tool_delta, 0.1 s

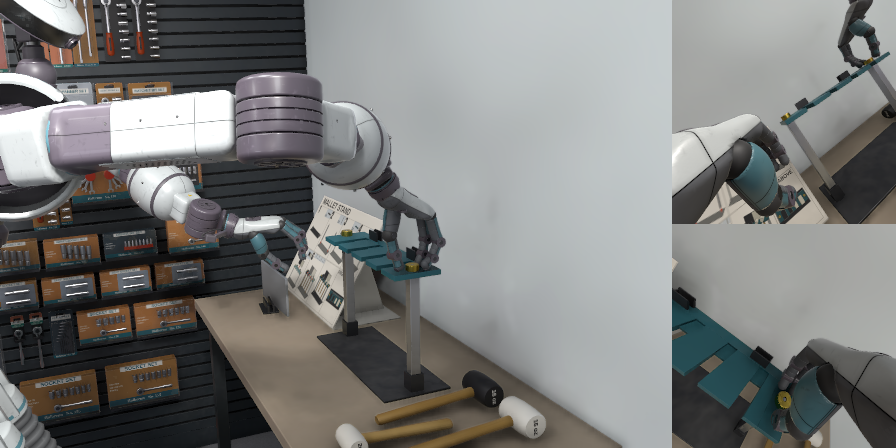R 139 401 1426, -1 100 -2, 90 2 44, 34, tips 21 31 153, 30 85 155, 6 85 154. L -133 489 1787, 56 82 6, -82 57 -10, 34, tips 21 -31 153, 29 -85 154, 6 -85 154. Base. Camera 693, -1 22 98, 100 4 0

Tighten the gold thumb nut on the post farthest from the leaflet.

R498501498499502463500t500500500m500500500 L499500500t500500500 B500500500
